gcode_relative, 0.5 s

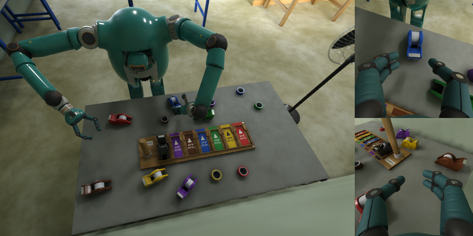R 507 -268 136, 63 60 -50, 68 -73 -1, 37, tips 0 -28 146, 12 26 146, -12 27 147. L 402 198 94, -65 -20 -73, -30 95 1, 61, tips 0 40 145, 12 -39 146, -12 -39 146. Base. Camera 915 56 879, -49 12 -87, 19 98 3

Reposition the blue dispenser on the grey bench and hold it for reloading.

T1 G91 G1 X0.0 Y0.0 Z0.0 A0.0 B0.0 C0.0 S37.1
T2 G91 G1 X-26.0 Y-5.5 Z-41.8 A0.0 B0.0 C-0.5 S56.5
T2 M100 (thumb) 0.0 -3.6 0.0
T2 M100 (index) 0.0 4.3 0.0
T2 M100 (middle) 0.0 4.3 0.0
